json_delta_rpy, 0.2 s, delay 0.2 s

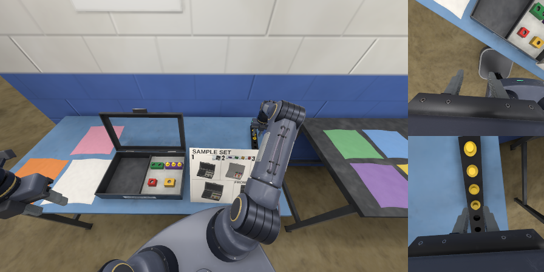R 461 -610 63, 0 0 -100, -55 -83 0, 28. L 316 321 332, 0 0 -100, 1 -100 0, 50. Base. Head -24 49. Camera 43 -33 750, 60 -27 -75, -41 -91 0

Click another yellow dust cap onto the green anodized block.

{"right": {"position": {"x": 0.2, "y": 0.7, "z": -8.9}}}
